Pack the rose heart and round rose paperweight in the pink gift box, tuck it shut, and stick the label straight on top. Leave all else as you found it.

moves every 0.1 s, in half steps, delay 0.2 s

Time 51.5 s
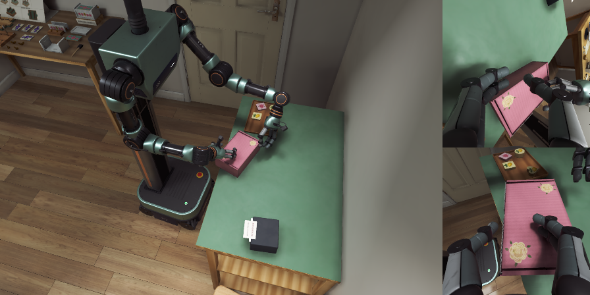C553 R499793471546562563581499442062t500461645i512535647m488545646e397758463 L543786473465577446431440459024t500521645i512480647m488480647e492734539

R517504497m500495501 L487470588
R525502496 L486472586
R531502495 L490476574
R532502493m500503501 L490482559
R521502495m500506501 L494488537
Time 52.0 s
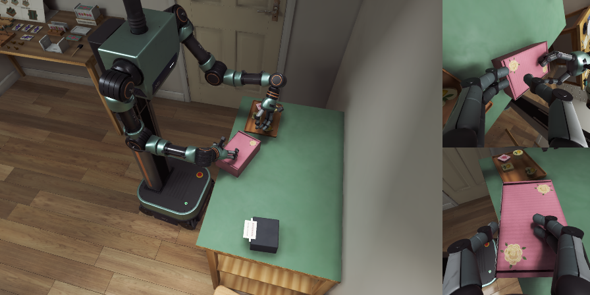C553 R501793470546561564581500442058t500461645i512535647m488537646e400759461 L540778495465577446431440459024t500521645i512480647m488480647e487743554

R510504497m500509501
Rm500511501
Rm500512501
Rm500514501
Rm500515501
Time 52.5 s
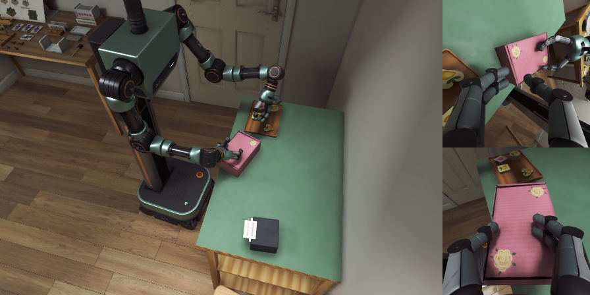C553 R506793469546561565581500442057t500461645i512535647m488534646e405758460 L539776503464576446432439459024t500521645i512480647m488480647e486745560

Rm500516501
Rm500516501 L502500497
Rm500516501
R501504498
Rm500514500
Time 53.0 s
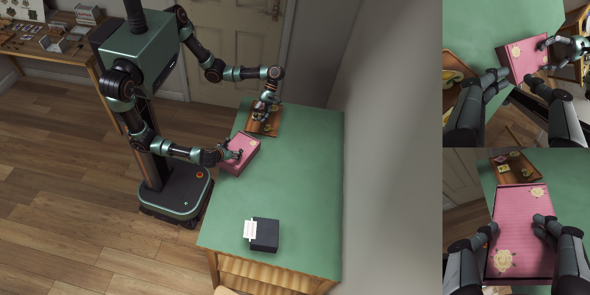C553 R506793469546561565581500442060t500461645i512535647m488540646e405758460 L539776503464576446432439459024t500521645i512480647m488480647e486745560

hold
R496500499498500499500
R488488499495500494500m500503500
R478478499487502484500m500501500
R463478501479502471500i500503500m500491500
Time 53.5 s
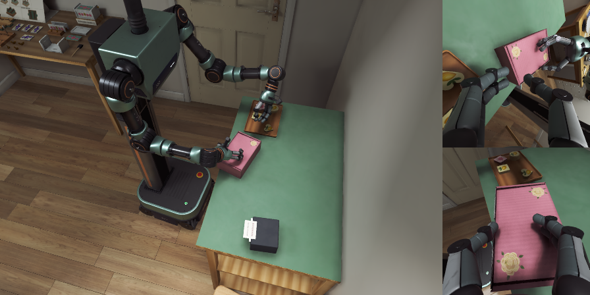C553 R506793469546561564581499442066t500461645i512535647m488551647e404759460 L539776503464576446432439459024t500521645i512480647m488480647e486745560

R447484502472502460500m500487500
R443488501468500455500i500503500m500488500
R448496498469500457500
R457512492476502464500
R469526485483502476500
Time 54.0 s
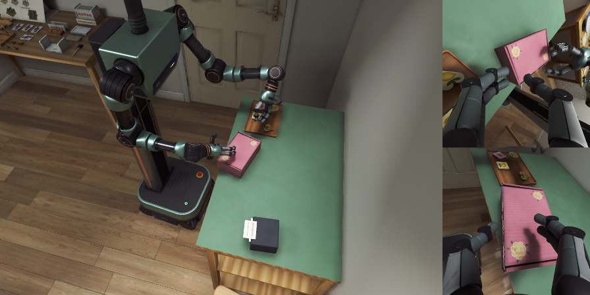C553 R497789469563558552576467445062t500461645i512538647m488542647e386757468 L539776503464576446432439459024t500521645i512480647m488480647e486745560

R485536480
R504534476
R524520476
R537506479
R541498480
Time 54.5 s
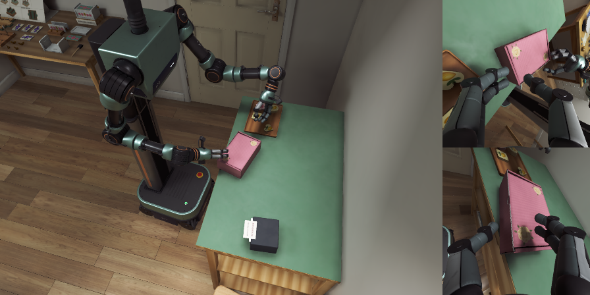C553 R491795465573552544568446450061t500461645i512538647m488540647e374754467 L539776503464576446432439459024t500521645i512480647m488480647e486745560

R541496480
R538498480
R531498483
R517498490
hold
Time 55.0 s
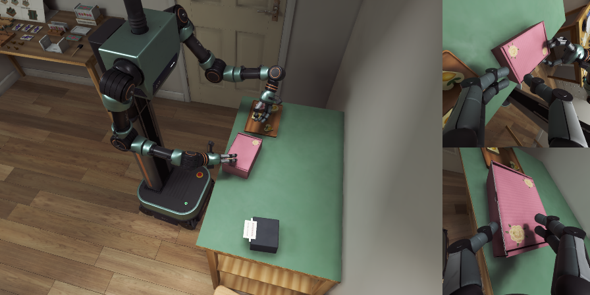C553 R501796459573552544568447450062t500460645i512538647m488540647e384757461 L539776503464576446432439459024t500521645i512480647m488480647e486745560

hold
R478482504i500497500m500497500
R458464500498500499500i500489500m500489500
R456448476497500498500i500488500m500488500
R466444447494502498500i500488500m500488500
